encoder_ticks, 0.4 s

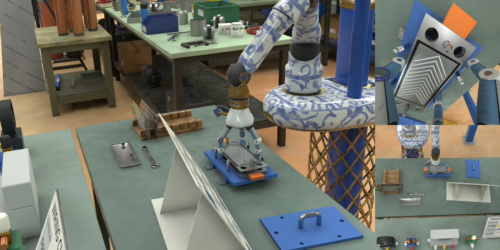R joints -61 44 -37 107 -140 -43 0, 441 245 56, -1 2 -100, -100 0 1, 108, tips 0 -70 146, 49 31 147, -49 31 147. Torso joints 593. Base. Camera 1025 1493 703, -29 -88 -37, -94 33 -5
1358,2547,1624,3264,455,1560,2053,108,0,-70,146,49,31,147,-49,31,147,593,0,0,2048

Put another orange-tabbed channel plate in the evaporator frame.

1359,2546,1625,3265,456,1560,2052,127,0,-71,146,63,36,146,-63,36,146,593,0,0,2048
